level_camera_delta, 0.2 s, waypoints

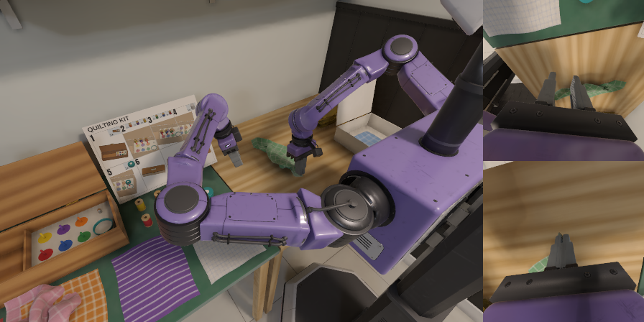R 207 628 638, 8 99 -12, -84 0 -54, 2. L -27 538 607, 30 95 7, -22 0 98, 30. Base. Camera 717, -1 67 74, 100 2 0

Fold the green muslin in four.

R500484507502496501501 L502499500500500498500 B500500500
